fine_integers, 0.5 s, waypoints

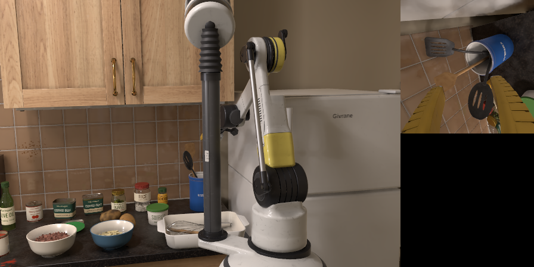R 457 528 301, 42 62 -66, -49 -46 -74, 82. Camera -989 -427 625, 82 55 -15, 56 -83 -2
45655,52787,30089,-21483,8308,-2259,8195

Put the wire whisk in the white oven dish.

43120,53345,29908,-20183,10776,28,8165
